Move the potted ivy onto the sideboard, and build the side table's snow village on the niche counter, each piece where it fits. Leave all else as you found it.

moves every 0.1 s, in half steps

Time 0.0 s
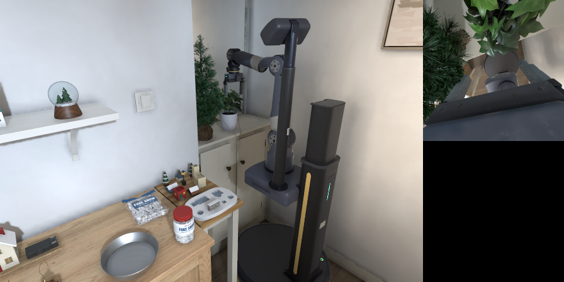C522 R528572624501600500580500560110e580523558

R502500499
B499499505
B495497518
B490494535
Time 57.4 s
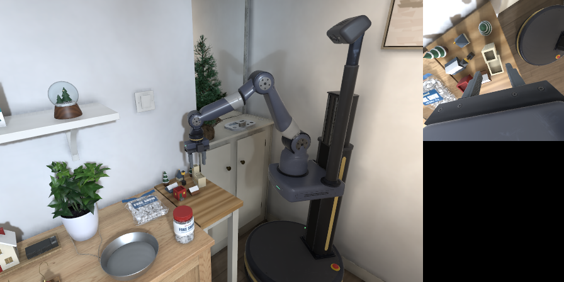C522 R477635516501600500587499549055e551538532

R503552501499498503500
R503564501
R501560502
R501552502
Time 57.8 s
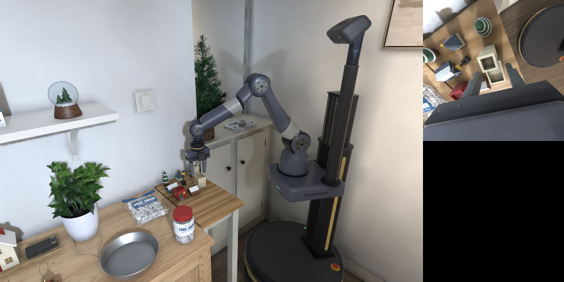C522 R477647516500600500587500550055e547542531

R501534502
R503516501
hold
hold
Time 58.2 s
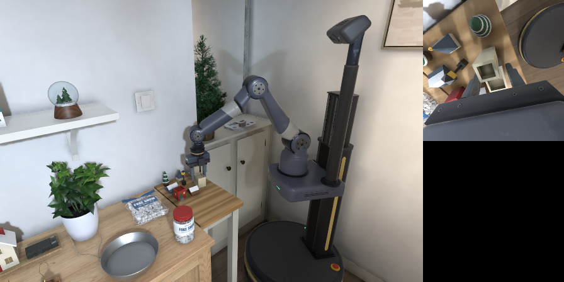C522 R477652516500600500587500550055e545543530

R501498502500500500460
R501498502500500500460
R501498502500500500460
R502498499500500500460
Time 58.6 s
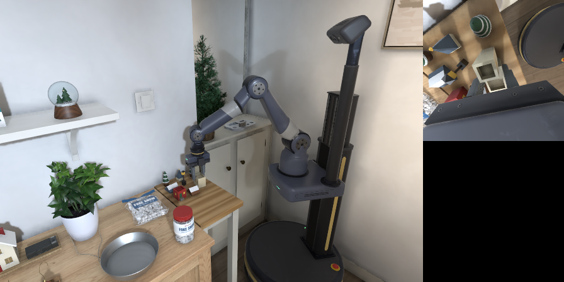C522 R477652517500600500587500550040e545543530

R502496499
R503482501
R501464502
R501446502
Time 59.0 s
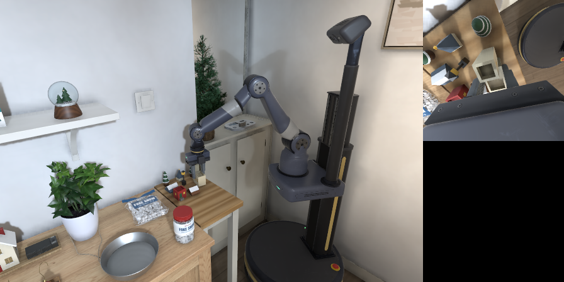C522 R477650516500600500587500550040e546542531

R503434501
R503432501
R503438501
R503452501
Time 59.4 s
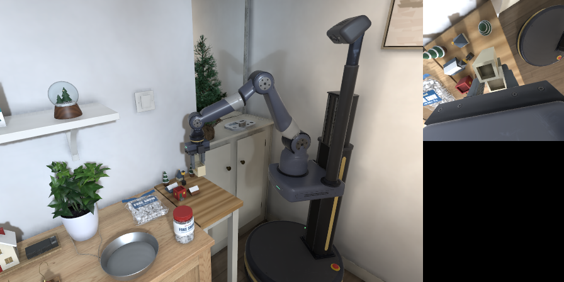C522 R477635517500600500587500550040e552538532

R501468502
R500482500
hold
hold
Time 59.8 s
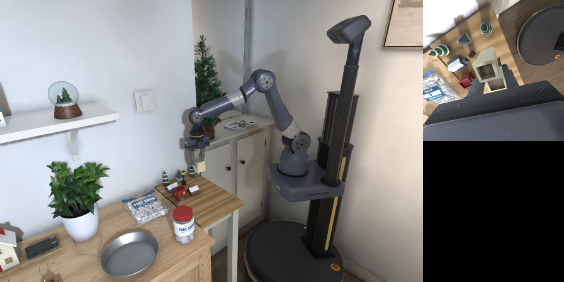C522 R477631516500600500587500550040e553537532

hold
R509480514500498500500
R518460528500492500500
R532448548500486500500
R546448564500482500500
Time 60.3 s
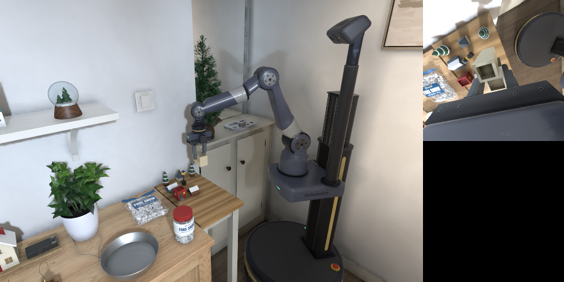C522 R481624522500600500584500555040e559533535

R557452571500478500500
R566454574500476500500
R570460573500474500500
R576466571502474499500
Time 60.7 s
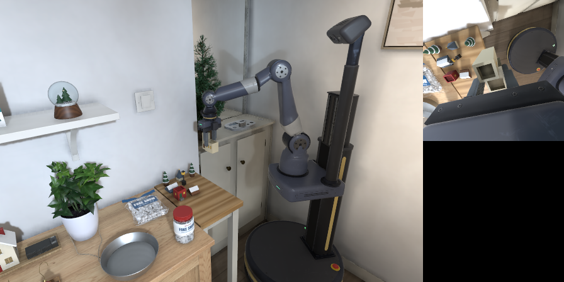C522 R494614538499600499573501569040e574526541

R578472570502474499500
R581476573502472499500
R578482572502470499500
R577484575502470499500
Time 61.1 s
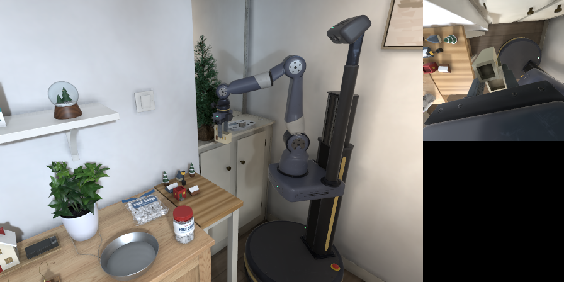C522 R511609553499600499556501583040e591523544

R574488578502468499500
R572490583502468499500
R567492587502468499500
R559492589501468497500
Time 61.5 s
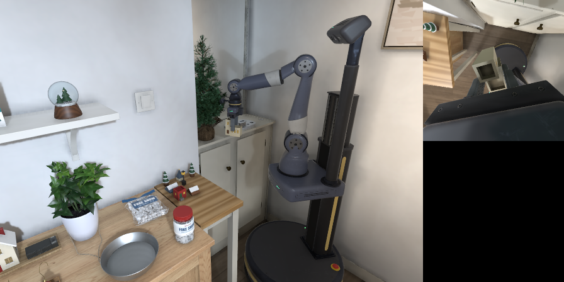C522 R527607570499600499535501594040e603522542

R554494593501468497500
R551494597502468499500
R542490602504466499500
R533488605504464499500
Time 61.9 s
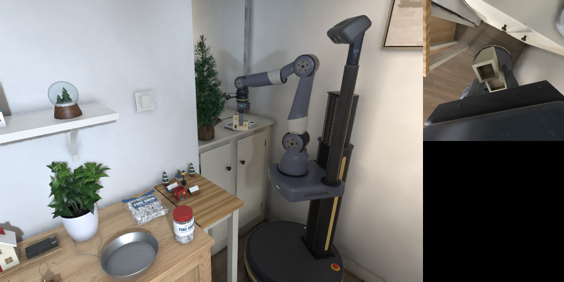C522 R538605591499600499511501599040e602522542

R520490605502464499500
R511490609502466499500
R501492610502466499500
R492494611502466499500
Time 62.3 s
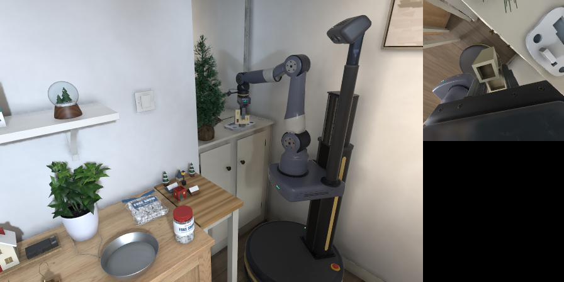C522 R541604610500600499488501599040e594523551

R483500610502468499500
R478504605502470499500
R473512605502470499500
R473518605503470501500
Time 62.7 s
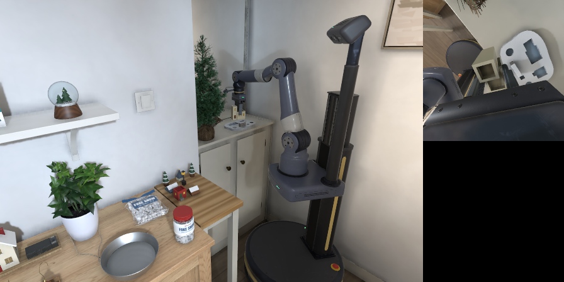C522 R537604636500600499462501593040e584528568

R477526603501470502500
R481532602500470500500
R484538593502472499500
R490540580503474501500
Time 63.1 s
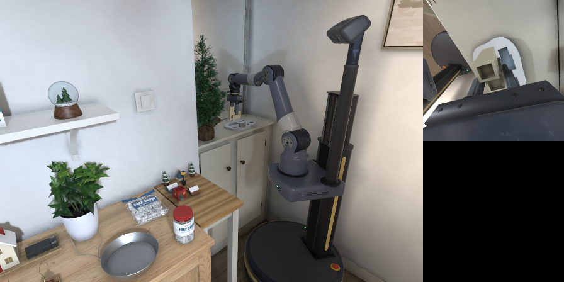C522 R533611658500600499443501582040e575538586

R495538559503482501500
R498532537502488499500
R499518515
hold
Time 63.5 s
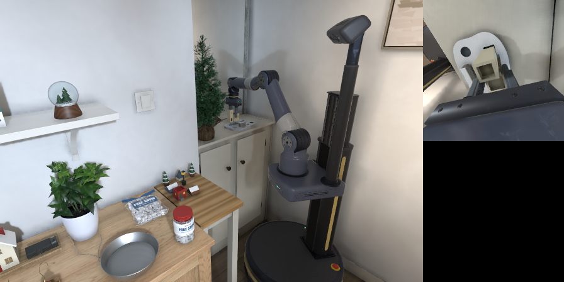C522 R532618667500600500435501576040e572544594

hold
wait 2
R499498498
R498498494
hold
